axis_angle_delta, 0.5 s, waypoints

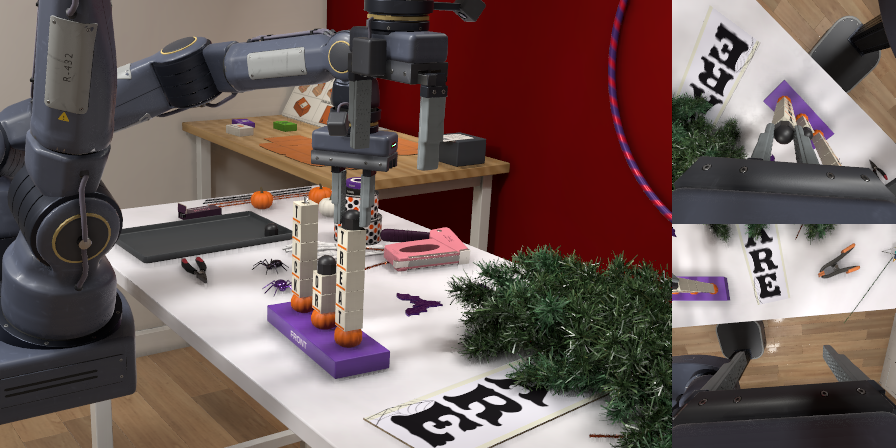R 321 -501 383, 0 0 -100, 0 -100 0, 110. L 455 -233 225, 0 0 -100, -59 81 0, 27. Base. Camera -251 -1272 571, 53 80 -27, 84 -54 3

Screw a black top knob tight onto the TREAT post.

right position: 0.0 0.0 0.0
left position: 0.1 0.1 -0.2; rotation: 0.00 0.00 -1.00 41.9; gripper: 2.3
base: 0.0 0.0 0.0
